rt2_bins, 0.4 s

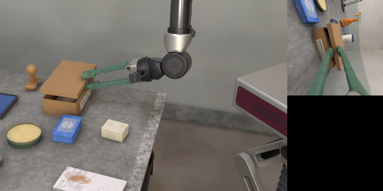R 529 375 82, 66 67 -34, 24 24 94, 16. Camera -424 867 689, 69 -50 -52, -56 -83 5

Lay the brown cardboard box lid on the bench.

0 128 128 144 128 128 128 225
